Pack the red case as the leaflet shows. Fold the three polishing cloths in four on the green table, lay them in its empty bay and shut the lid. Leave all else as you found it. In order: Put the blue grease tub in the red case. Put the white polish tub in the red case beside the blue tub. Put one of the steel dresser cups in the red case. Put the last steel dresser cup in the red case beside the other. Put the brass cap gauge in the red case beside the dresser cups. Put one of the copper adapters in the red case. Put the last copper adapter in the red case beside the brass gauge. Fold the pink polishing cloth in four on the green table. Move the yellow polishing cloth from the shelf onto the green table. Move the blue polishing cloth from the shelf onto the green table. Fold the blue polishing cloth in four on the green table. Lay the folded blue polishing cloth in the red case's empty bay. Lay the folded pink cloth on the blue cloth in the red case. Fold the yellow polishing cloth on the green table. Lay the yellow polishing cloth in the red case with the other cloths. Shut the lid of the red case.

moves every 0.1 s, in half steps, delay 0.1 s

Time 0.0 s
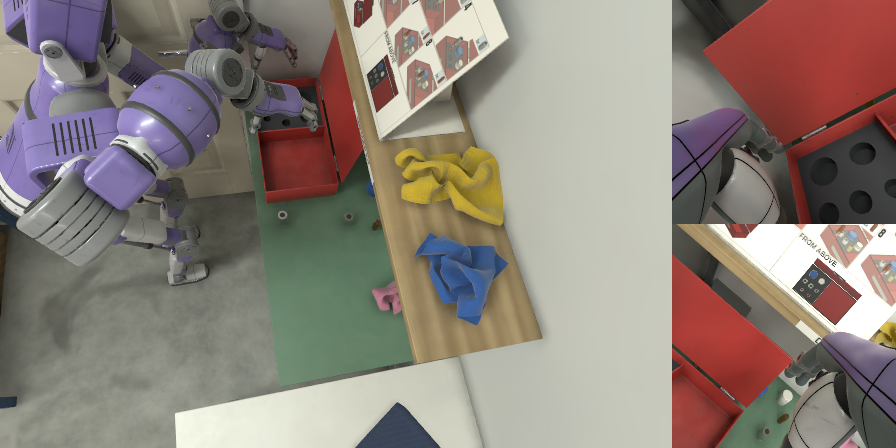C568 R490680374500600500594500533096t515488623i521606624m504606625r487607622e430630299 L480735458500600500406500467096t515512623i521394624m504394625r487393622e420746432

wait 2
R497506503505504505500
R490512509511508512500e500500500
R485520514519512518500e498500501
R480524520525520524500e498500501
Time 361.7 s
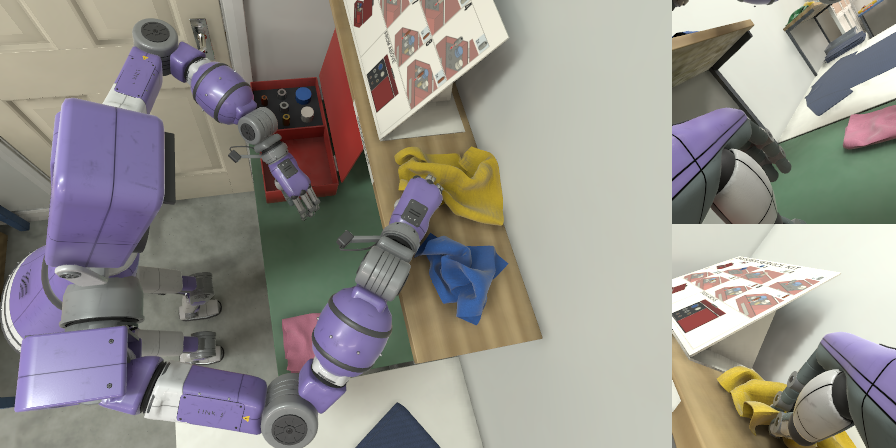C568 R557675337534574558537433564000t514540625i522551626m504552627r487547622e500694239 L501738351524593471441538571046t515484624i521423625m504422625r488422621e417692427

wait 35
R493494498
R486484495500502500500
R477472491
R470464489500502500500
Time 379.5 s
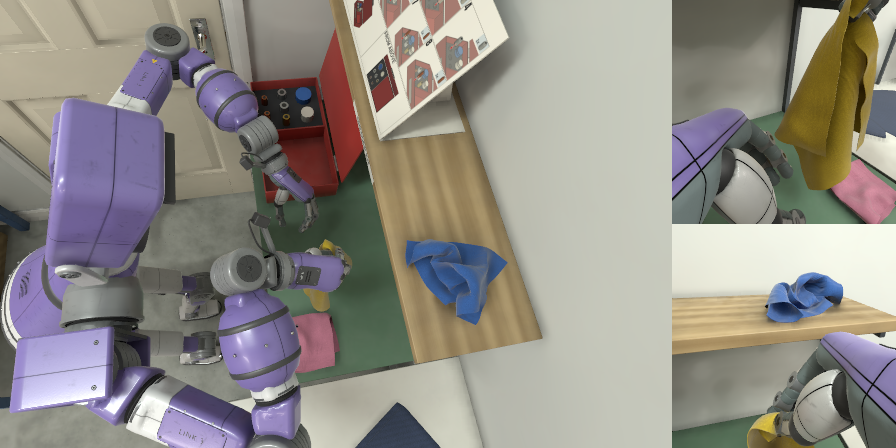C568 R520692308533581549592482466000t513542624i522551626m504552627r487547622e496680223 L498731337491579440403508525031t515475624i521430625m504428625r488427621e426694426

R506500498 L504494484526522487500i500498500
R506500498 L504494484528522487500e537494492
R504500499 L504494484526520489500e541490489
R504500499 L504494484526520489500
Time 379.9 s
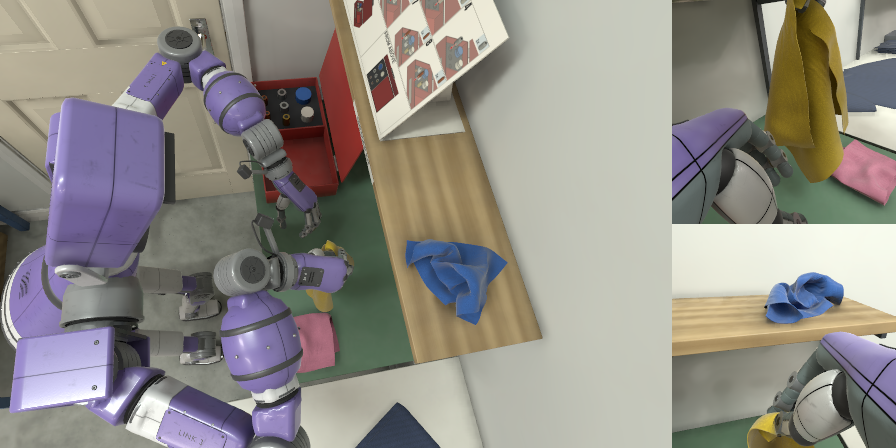C568 R521692307533581549592482466000t513542624i522551626m504552627r487547622e496680222 L499730334491591460410510543036t515479625i521428625m504428626r488427621e434693424

R504500499 L504496484526520489500
R506500498 L504494484526520487500
R506500498 L504496484526520487500
R506500498 L502496483526522489500
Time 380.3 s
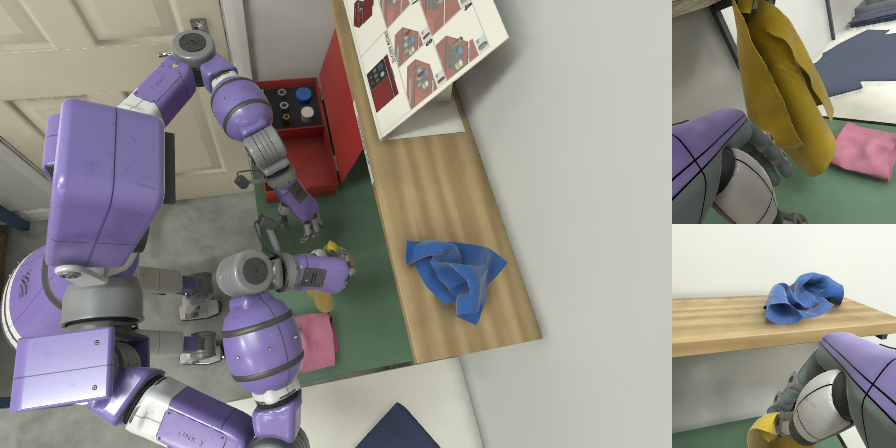C568 R522692307533581549592482466000t513542624i522551626m504552627r487547622e495681222 L500730332495597477418509556036t515479625i521428625m504428626r488427621e442692420

R506500500 L502496483526522489500
L504494484526520487500
R504500499 L504494484526520487500
R506500498 L502496483526520487500
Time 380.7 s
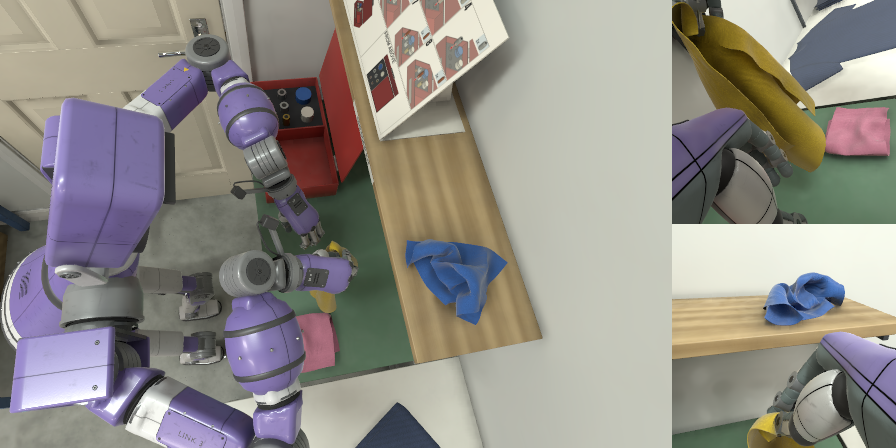C568 R523692307533581549592482466000t513542624i522551626m504552627r487547622e495681221 L501729329503600499430503571036t515479625i521428625m504428626r488427621e451690416

L504498483522520482500
R502500499 L504500483515520479500
R502500499 L504500483510520477500
L504500483509520473500e505500497
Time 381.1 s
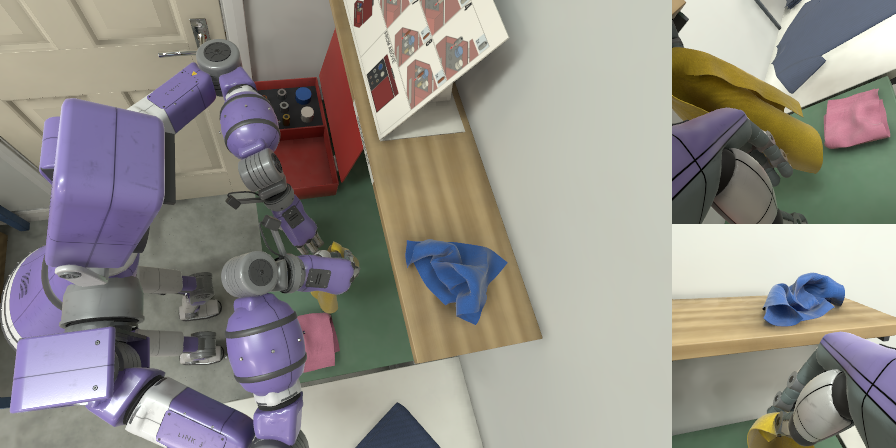C568 R524692307533581549592482466000t513542624i522551626m504552627r487547622e495681221 L502729326520598508442505581036t515479625i521428625m504428626r488427621e456689413

R502500499 L506502482507520471500e503502497
L506502482507520471500
R502500499 L506502482507518471500
L506500482507518471500
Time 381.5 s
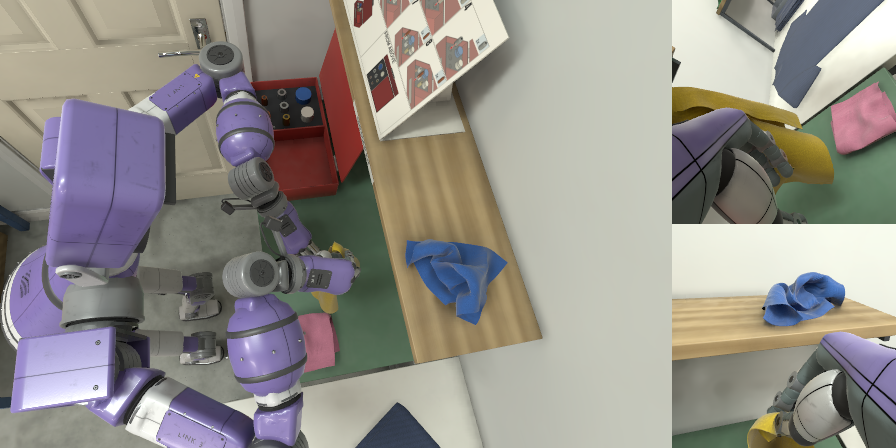C568 R524692307533581549592482466000t513542624i522551626m504552627r487547622e495681221 L504729322542590509456512589036t515479625i521428625m504428626r488427621e457690412

R502500499 L506502482507520471500
R502500499 L506504484507520471500
R502500499 L506504484508520473500
R502500499 L506504484508520473500
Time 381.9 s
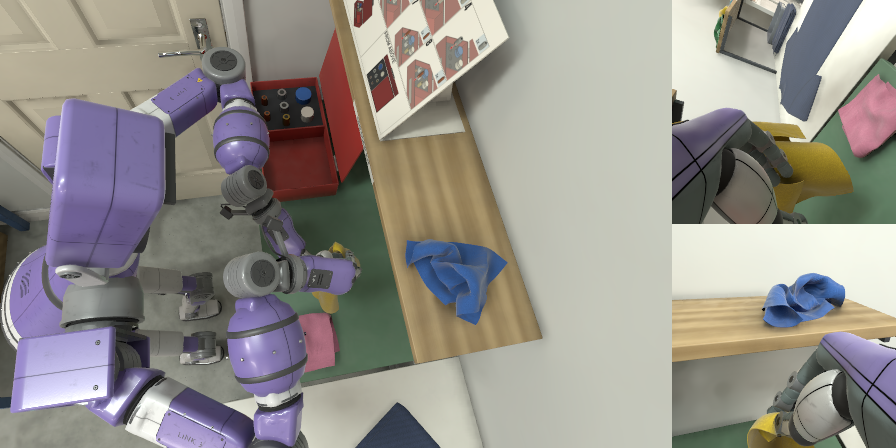C568 R524692307533581549592482466000t513542624i522551626m504552627r487547622e495681221 L506729318559581506470514594036t515479625i521428625m504428626r488427621e457694412

L506502484508518473500
R502500499 L505504486506516476500
L505502488505514480500
L504502493503510487500
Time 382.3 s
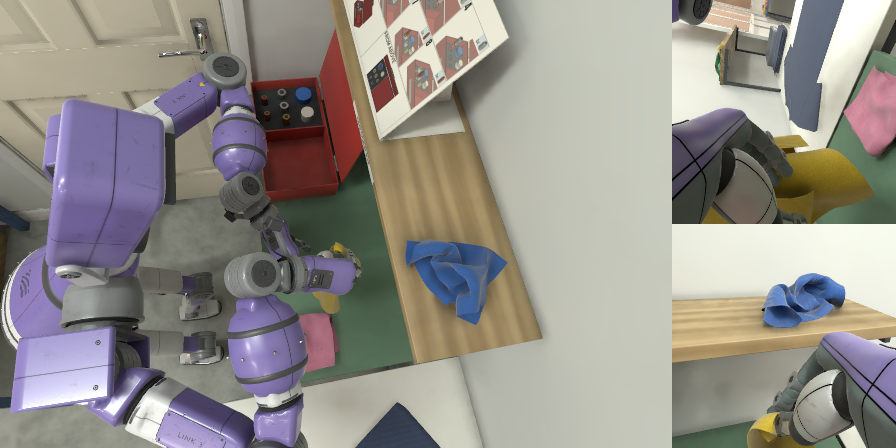C568 R525692307533581549592482466000t513542624i522551626m504552627r487547622e495682221 L508729315573569502485514598036t515479625i521428625m504428626r488427621e456697411

hold
hold
L500500500500500500500
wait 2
L502502501
L507504502
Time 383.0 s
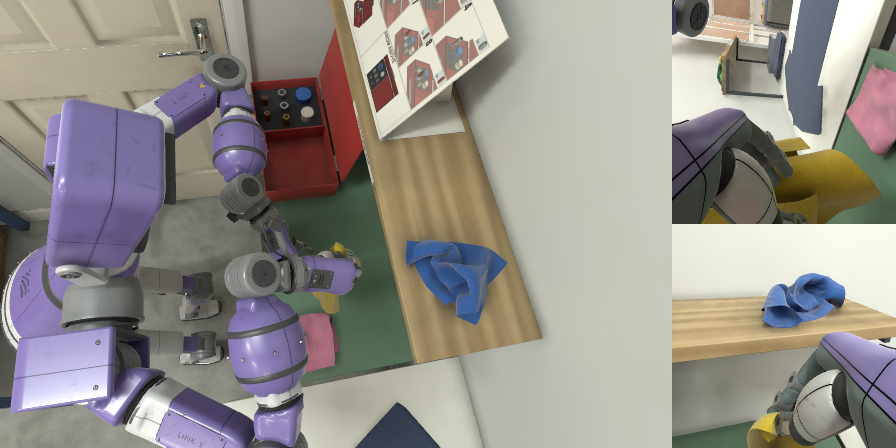C568 R525692306533581549592482466000t513542624i522551626m504552627r487547622e495682221 L508729315575566500487514598036t515479625i521428625m504428626r488427621e456698412

L514508505
L520510505
L522512505
L522512507
